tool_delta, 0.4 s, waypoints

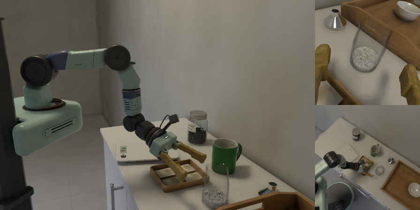R 99 355 637, 76 38 -53, -58 0 -82, 100. Camera 439, 0 27 96, 100 -1 0

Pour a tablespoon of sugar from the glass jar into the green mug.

R498502546499500501500
